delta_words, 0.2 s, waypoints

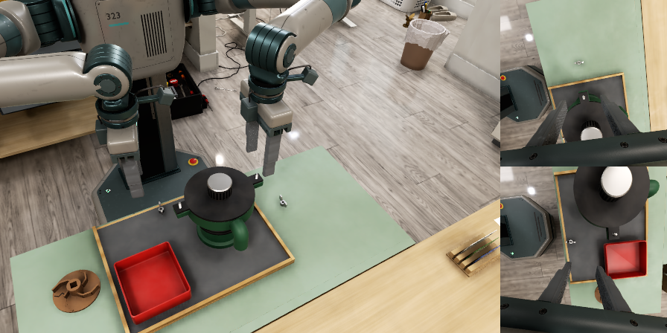R -209 592 522, 0 100 0, 25 0 -97, 51. L 49 569 580, 0 100 0, 44 0 -90, 70. Base. Camera 781, 4 72 70, 100 -5 0

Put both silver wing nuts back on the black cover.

R right 18 down 29 away 49 ccw 5 L right 64 down 27 away 37 cw 1 close 16 B500500500
